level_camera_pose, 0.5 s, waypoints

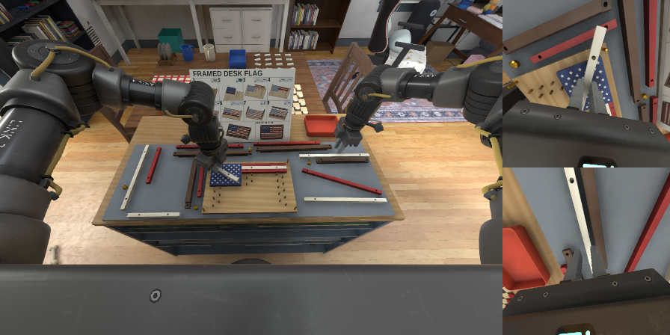R 356 570 478, 0 100 0, 1 0 -100, 17. L -126 553 374, -1 100 8, 53 -6 85, 12. Base. Head 0 56. Camera 637, 0 83 56, 100 0 0
R589642369500600500501500400017 L468638343499600508553494585012 B500500500 E500500

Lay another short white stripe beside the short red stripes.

L500638343499599511515489598000
